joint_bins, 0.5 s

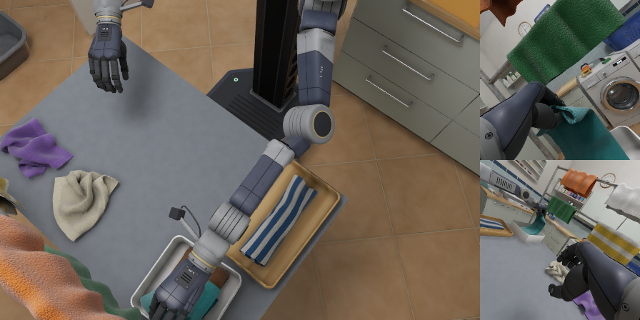R joints 67 92 -99 120 45 -20 54, 492 -103 192, 35 37 -86, 74 46 50, 50, tips 15 14 124, 21 79 126, 4 80 126, -12 80 121, -27 82 110. L joints 28 73 -51 32 55 -15 -7, 849 350 198, 67 2 -74, -74 -2 -67, 0, tips 13 -44 123, 23 -55 127, 4 -63 126, -12 -72 121, -27 -77 109. Torso joints 541. Base. Camera 766 494 1099, -30 -23 -93, -61 79 0

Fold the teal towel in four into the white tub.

128 128 128 128 128 128 128 133 128 128 128 128 128 128 128 128 128 128 128 128 128 128 128 125 123 128 122 135 135 119 0 128 128 128 128 128 128 128 128 128 128 128 128 128 128 128 128 128 128 128
